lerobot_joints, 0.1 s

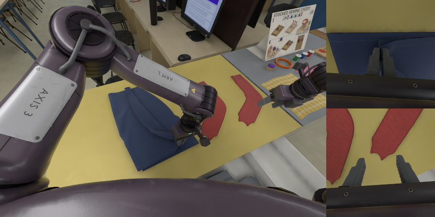R joints 47 88 -39 104 -82 0 109, 452 -451 299, 26 7 -96, -5 -100 -8, 55. L joints 107 -14 -120 93 -61 26 38, 327 -79 187, -16 14 -98, -37 91 19, 4. Torso joints 694. Base. Head 0 55. Camera 127 -4 739, 57 0 -82, 0 -100 0
{"right_j1.pos": 47.1, "right_j2.pos": 88.0, "right_j3.pos": -39.4, "right_j4.pos": 104.4, "right_j5.pos": -82.2, "right_j6.pos": 0.3, "right_j7.pos": 109.1, "right_grip.pos": 50, "left_j1.pos": 107.2, "left_j2.pos": -14.0, "left_j3.pos": -119.6, "left_j4.pos": 93.0, "left_j5.pos": -60.8, "left_j6.pos": 25.9, "left_j7.pos": 37.6, "left_grip.pos": 4, "t1.pos": 694.3, "forward.pos": 0.0, "left.pos": 0.0, "turn_left.pos": 0.0, "pan.pos": 0.0, "tilt.pos": 55.1}

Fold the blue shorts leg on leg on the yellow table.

{"right_j1.pos": 47.2, "right_j2.pos": 88.0, "right_j3.pos": -39.4, "right_j4.pos": 104.4, "right_j5.pos": -82.2, "right_j6.pos": 0.3, "right_j7.pos": 109.2, "right_grip.pos": 50, "left_j1.pos": 104.4, "left_j2.pos": -16.0, "left_j3.pos": -119.4, "left_j4.pos": 89.1, "left_j5.pos": -63.4, "left_j6.pos": 25.4, "left_j7.pos": 36.0, "left_grip.pos": 0, "t1.pos": 694.1, "forward.pos": 0.0, "left.pos": 0.0, "turn_left.pos": 0.0, "pan.pos": 0.0, "tilt.pos": 55.1}
